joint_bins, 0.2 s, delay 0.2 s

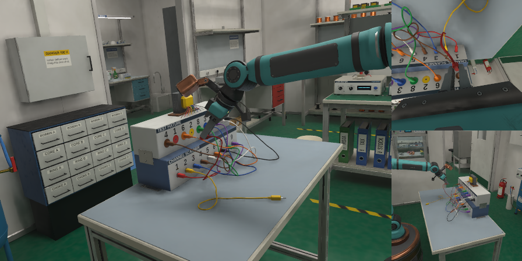R joints -5 -14 113 13 47 -22, 632 90 203, 54 22 -81, -36 93 1, 12. Camera -41 804 481, 68 -68 -26, -72 -69 -9

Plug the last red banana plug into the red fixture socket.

129 139 122 127 123 131 0
